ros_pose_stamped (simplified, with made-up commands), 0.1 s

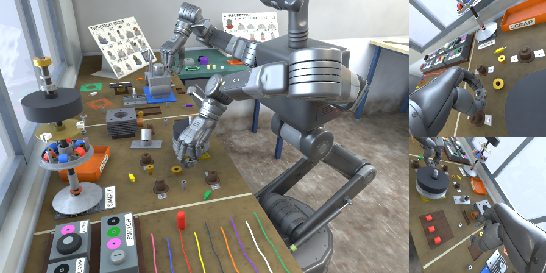R 391 -283 207, 0 0 -100, 91 42 0, 11, tips 15 28 124, 15 65 125, 6 43 74, -10 40 66, -21 39 59. L 494 99 62, 0 0 -100, -94 -34 0, 25, tips 16 -27 124, 24 -67 125, 6 -67 125, -10 -43 56, -22 -42 51. Base. Camera 779 758 555, -39 -78 -50, -90 44 1
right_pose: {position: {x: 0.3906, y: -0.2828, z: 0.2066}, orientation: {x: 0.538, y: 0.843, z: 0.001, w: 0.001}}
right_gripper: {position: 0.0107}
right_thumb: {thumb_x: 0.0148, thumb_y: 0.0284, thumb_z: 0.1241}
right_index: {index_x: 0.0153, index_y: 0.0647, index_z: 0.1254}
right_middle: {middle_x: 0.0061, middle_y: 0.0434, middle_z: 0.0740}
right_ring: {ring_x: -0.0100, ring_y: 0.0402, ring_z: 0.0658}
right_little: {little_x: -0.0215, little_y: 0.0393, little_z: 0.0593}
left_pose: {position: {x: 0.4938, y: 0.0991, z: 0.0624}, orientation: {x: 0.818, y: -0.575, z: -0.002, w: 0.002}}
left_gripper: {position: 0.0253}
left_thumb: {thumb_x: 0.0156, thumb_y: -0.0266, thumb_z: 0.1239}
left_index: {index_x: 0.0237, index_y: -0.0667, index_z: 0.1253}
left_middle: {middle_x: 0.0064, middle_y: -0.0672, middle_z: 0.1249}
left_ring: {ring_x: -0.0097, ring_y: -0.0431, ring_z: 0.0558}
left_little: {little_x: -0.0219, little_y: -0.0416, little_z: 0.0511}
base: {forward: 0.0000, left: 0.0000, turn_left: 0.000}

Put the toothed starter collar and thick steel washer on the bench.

right_pose: {position: {x: 0.3905, y: -0.2828, z: 0.2069}, orientation: {x: 0.538, y: 0.843, z: 0.001, w: 0.001}}
right_gripper: {position: 0.0108}
right_thumb: {thumb_x: 0.0147, thumb_y: 0.0279, thumb_z: 0.1244}
right_index: {index_x: 0.0148, index_y: 0.0654, index_z: 0.1254}
right_middle: {middle_x: 0.0060, middle_y: 0.0433, middle_z: 0.0740}
right_little: {little_x: -0.0209, little_y: 0.0394, little_z: 0.0585}
left_pose: {position: {x: 0.4938, y: 0.0982, z: 0.0273}, orientation: {x: 0.818, y: -0.576, z: -0.001, w: 0.001}}
left_gripper: {position: 0.0106}
left_thumb: {thumb_x: 0.0165, thumb_y: -0.0393, thumb_z: 0.1206}
left_index: {index_x: 0.0228, index_y: -0.0604, index_z: 0.1238}
left_middle: {middle_x: 0.0062, middle_y: -0.0608, middle_z: 0.1229}
left_ring: {ring_x: -0.0098, ring_y: -0.0437, ring_z: 0.0555}
left_little: {little_x: -0.0216, little_y: -0.0418, little_z: 0.0513}
